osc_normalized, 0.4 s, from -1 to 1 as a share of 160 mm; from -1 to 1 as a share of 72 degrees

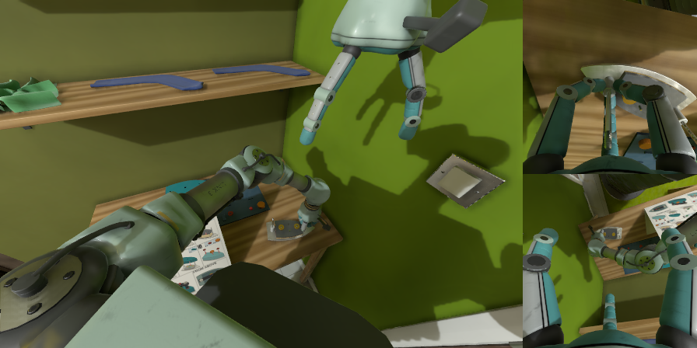R 383 23 619, 0 0 -100, 0 100 0, 142, tips 0 -82 147, 71 41 147, -71 41 147. L 543 26 40, 0 0 -100, -100 7 0, 13, tips 0 14 146, 13 -8 146, -12 -7 147. Base. Camera 101 35 745, 65 30 -70, 42 -91 0

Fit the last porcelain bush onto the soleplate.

[0.000, 0.000, 0.000, 0.000, 0.000, 0.000, -1.00, 0.000, 0.000, 0.000, 0.000, 0.000, 0.000, 0.000, 0.000, 0.000, 0.000, 0.000, 0.000, 0.000, 0.000, 0.000, 0.74, 0.000, 0.049, 0.013, 0.059, -0.035, 0.023, -0.053, -0.030, 0.016, 0.000, 0.000, 0.000]
